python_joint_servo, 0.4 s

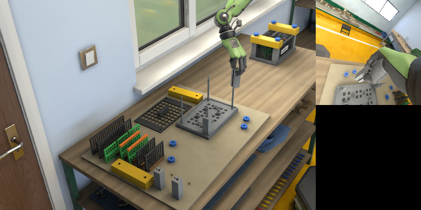R joints -49 122 69 59 70, 476 -474 264, -1 -2 -100, 46 89 -2, 22, tips 15 29 124, 23 66 126, 6 66 125, -10 43 56. Torso joints 812. Base. Camera 1743 195 1037, -62 -55 -55, -63 77 -6
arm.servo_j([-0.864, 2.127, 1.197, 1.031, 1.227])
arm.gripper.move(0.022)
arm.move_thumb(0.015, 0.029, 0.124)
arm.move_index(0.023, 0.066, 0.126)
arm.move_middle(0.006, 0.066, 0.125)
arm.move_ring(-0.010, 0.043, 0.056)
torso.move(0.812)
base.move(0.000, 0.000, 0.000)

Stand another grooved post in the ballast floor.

arm.servo_j([-1.011, 2.161, 0.968, 1.408, 0.823])
arm.gripper.move(0.007)
arm.move_thumb(0.016, 0.048, 0.118)
arm.move_index(0.022, 0.055, 0.123)
arm.move_middle(0.005, 0.057, 0.122)
base.move(0.000, 0.000, 0.001)
